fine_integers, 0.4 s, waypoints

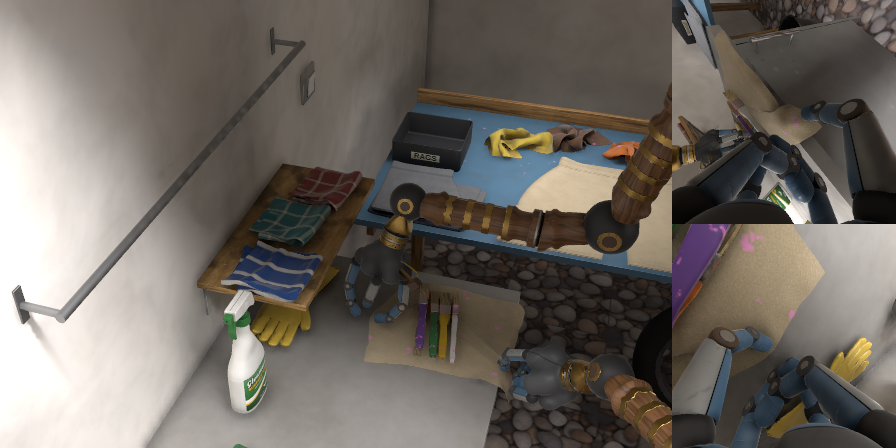R 684 -143 931, 25 32 -91, 96 3 27, 31, tips 0 -35 173, -26 0 109, 0 15 179, 17 0 140. L 334 -54 934, 61 -47 -64, -72 0 -69, 46, tips 0 46 178, -27 0 110, 0 -20 179, 15 0 140. Base. Camera 279 1205 2206, 27 -76 -59, -95 -32 -1
68357,-14333,93127,-20688,-22315,-6400,3095,0,-3526,17301,-2641,7,10933,-6,1529,17894,1650,14,14039,33365,-5410,93351,-16895,20804,-12317,4611,0,4615,17813,-2670,-14,11018,16,-1956,17900,1532,38,13971,0,0,0

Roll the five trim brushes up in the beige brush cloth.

68357,-14333,93527,-20594,-22404,-6373,3170,0,-3642,17384,-2523,4,11298,-6,1570,17928,2330,7,13041,31150,-5101,93851,-16899,20808,-12314,4230,0,4277,17611,-2620,-17,11428,8,-1921,17923,2123,28,12939,1,13,2
